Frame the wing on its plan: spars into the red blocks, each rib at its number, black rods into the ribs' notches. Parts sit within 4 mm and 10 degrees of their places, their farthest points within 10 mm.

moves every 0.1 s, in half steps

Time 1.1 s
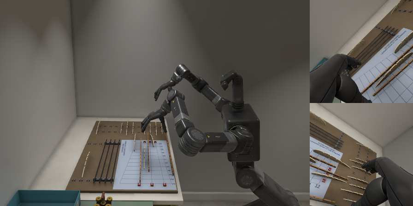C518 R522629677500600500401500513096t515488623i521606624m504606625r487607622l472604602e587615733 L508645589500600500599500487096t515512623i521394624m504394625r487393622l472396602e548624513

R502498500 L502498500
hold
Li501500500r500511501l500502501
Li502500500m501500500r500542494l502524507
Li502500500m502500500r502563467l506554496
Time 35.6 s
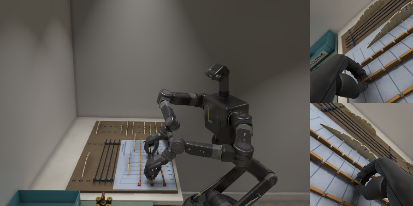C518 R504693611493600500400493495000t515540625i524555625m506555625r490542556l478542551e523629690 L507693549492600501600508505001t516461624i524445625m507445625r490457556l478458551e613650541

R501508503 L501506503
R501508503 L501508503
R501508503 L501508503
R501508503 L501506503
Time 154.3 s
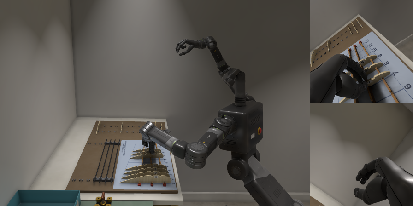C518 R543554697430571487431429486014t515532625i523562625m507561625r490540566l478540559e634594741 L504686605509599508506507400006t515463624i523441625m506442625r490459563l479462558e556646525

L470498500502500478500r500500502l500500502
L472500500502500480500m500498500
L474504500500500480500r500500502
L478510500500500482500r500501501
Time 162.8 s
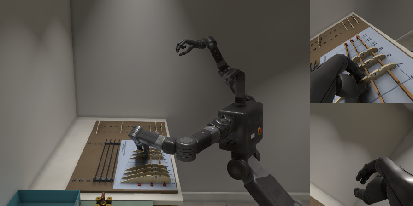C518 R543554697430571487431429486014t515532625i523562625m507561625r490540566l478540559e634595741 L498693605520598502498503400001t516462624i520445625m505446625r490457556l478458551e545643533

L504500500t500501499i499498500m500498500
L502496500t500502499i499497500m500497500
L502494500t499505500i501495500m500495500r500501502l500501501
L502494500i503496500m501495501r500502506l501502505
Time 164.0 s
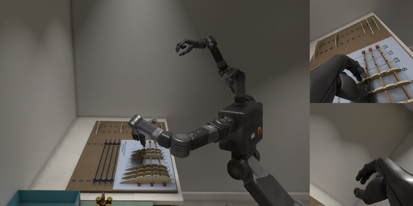C518 R543554697430571487431429486014t515532625i523562625m507561625r490540566l478540559e634594741 L492681618522597508519504402014t515468625i523439625m506439625r490461565l479461560e539640538

L441476623506444494500e447474561
L441478623506444494500e449468565
L441480623506444494500
L443486625506444494500
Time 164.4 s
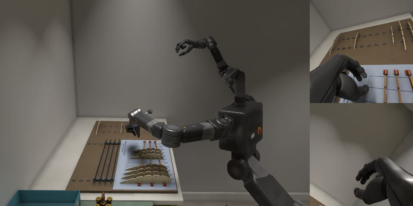C518 R543554697431571487431429487014t515532625i523562625m507561625r490540566l478540559e634595741 L479677645522595520557505418014t515468625i523439625m506439625r490460566l479460560e529635551

L443490625506444496500
L443498625508442498500
L443504625508442498500e461464610
L443508625508442498500
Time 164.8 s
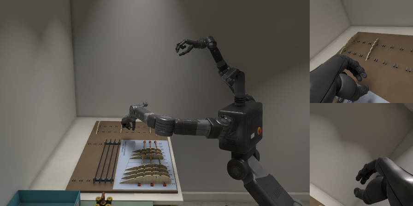C518 R543554697431571487431429486014t515532625i523562625m507561625r490540566l478540559e634594741 L468677669515594532582505444014t515468625i523439625m506439625r490460566l479460560e521630569

L445512623508444500500
L445518625508442500500
L443522625508442500500
L443522625508442500500e504508670
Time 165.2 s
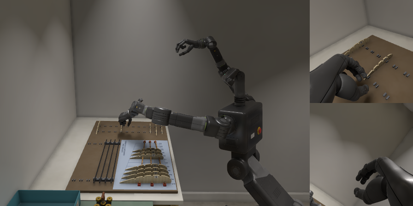C518 R543554697431571487431429486014t515532625i523562625m507561625r490540566l478540559e634594741 L458680689505592539596506472014t515468625i523439625m506439625r490460566l479460560e517627595

L445522619508446500500
L451520608506450502500
L465526580506462502500
L480530548504476502500
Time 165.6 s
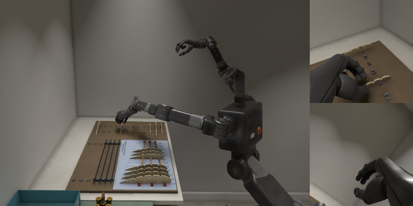C518 R543554697431571487431429487014t515532625i523562625m507561625r490540566l478540559e634594741 L447685711492590543600506505014t515468625i523439625m506439625r490460566l479460560e521633625

L492526518502488502500
L498514504
hold
hold
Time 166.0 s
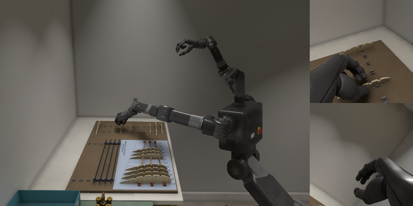C518 R543554697430571487431429486014t515532625i523562625m507561625r490540566l478540559e634594741 L446688712490590543599506509014t515468625i523439625m506439625r490460566l479460560e523636630

hold
hold
hold
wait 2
L504506496
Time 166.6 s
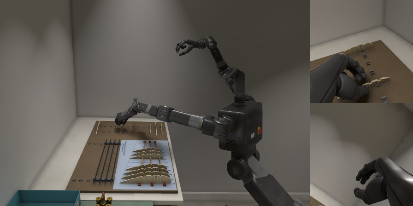C518 R543554697430571487431429487014t515532625i523562625m507561625r490540566l478540559e634594741 L446688713490590543599507509014t515468625i523439625m506439625r490460566l479460560e523636630

L504516496
L504524496
L502520498
L502512498
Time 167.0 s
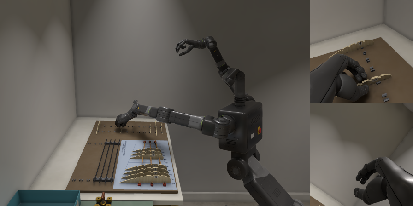C518 R543554697430571487431429487014t515532625i523562625m507561625r490540566l478540559e634594741 L446692712490590543599506509014t515468625i523439625m506439625r490460566l479460560e523638630

hold
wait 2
Lt500494500i500504500m500505500
hold
Lt500494500i500505500m500505500
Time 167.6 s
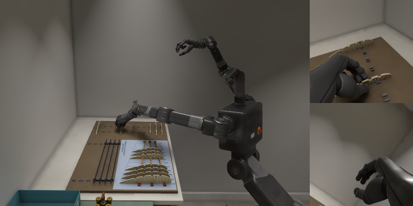C518 R543554697430571487431429486014t515532625i523562625m507561625r490540566l478540559e634594741 L446693712490590543599507509007t515464625i523442625m506442626r490460566l479460560e523639630

L504498500t500494500i500505500m500506500
Lt500494500i500505500m500505500
Lt500498499m500501499
Lt501490496i499503498m500503497l500500499
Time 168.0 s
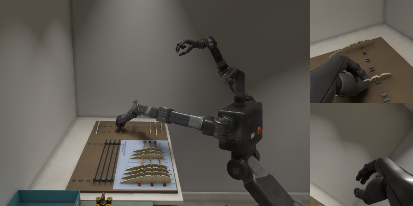C518 R543554697430571487431429486014t515532625i523562625m507561625r490540566l478540559e634594741 L447693712490590543599507509001t515462626i524445626m506445626r490460566l479460560e523639630

Lt502483493i499505497m500507496r500500497l500500497
Lt502478491i498508496m499509495
Lt502480493r500500497l501500497
L502490498t502481493m499510496r500500497l501499498
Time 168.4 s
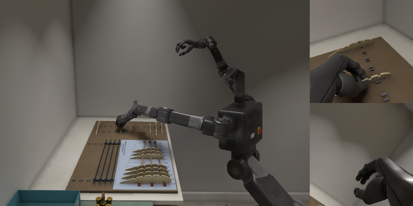C518 R543554697430571487431429487014t515532625i523562625m507561625r490540566l478540559e634594741 L447693712490590543599506509000t515459624i524445625m506445625r490460563l479460557e523639630

L502480498l501499498
L502472498r500500497l500500498
L502468498
L504474498m499510495r500499497l500500498
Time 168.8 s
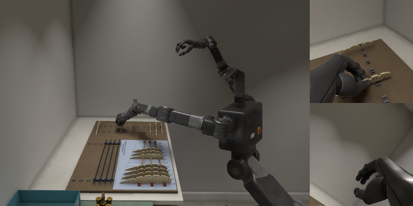C518 R543554697430571487431429486014t515532625i523562625m507561625r490540566l478540559e634594741 L446689712490590543599507509000t515459625i523445625m507445626r490460560l479460554e523637630

hold
L504492498l500499498
Lr499499498
hold
